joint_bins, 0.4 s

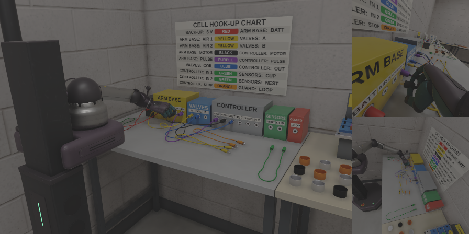R joints -60 97 -76 68 25 47 119, 697 95 45, 52 -23 -82, 5 -95 30, 6, tips 16 32 106, 18 61 109, 6 46 62, -11 44 55, -22 42 51. Torso joints 696. Base. Camera -541 -783 509, 79 54 -29, 56 -83 -4

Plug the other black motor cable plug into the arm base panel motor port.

131 134 122 119 128 132 143 0 128 128 128 128 128 128 128 128 128 128 128 128 128 128 128 128 128 128 128
